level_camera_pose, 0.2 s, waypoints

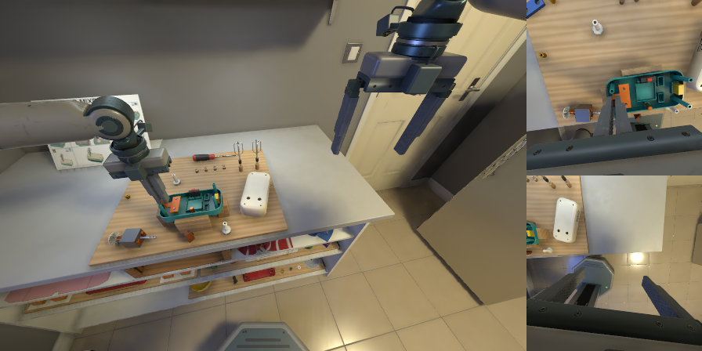R 225 214 314, 0 100 0, 100 0 0, 128. L -306 419 339, 0 100 0, 98 0 19, 6. Base. Camera 1407, 0 69 73, 100 0 0
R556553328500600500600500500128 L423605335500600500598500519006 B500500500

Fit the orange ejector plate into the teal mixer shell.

L423609335500600500598500519000 B501500500
